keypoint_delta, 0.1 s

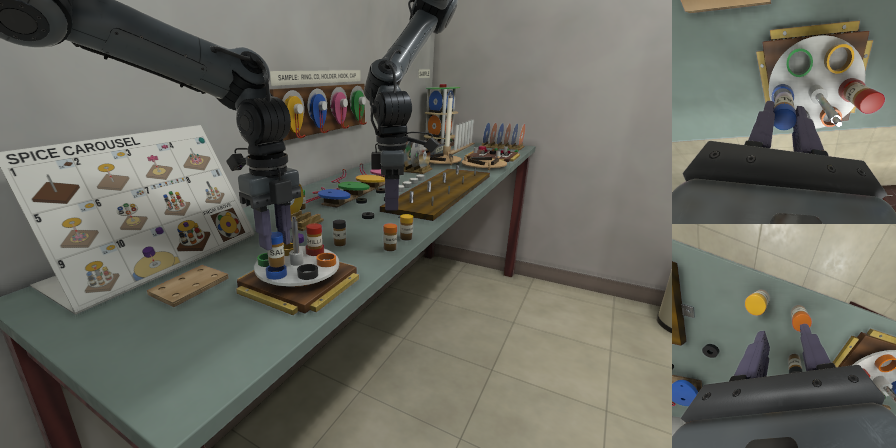R 121 275 888, 1 100 0, -10 0 -99, 44. L -119 270 662, 0 100 1, 77 0 64, 28. Base. Camera 1164, -1 35 94, 100 3 0

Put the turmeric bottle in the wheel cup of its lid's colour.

R532513524500500500500500499 L499500500478500481521499518 B500500500
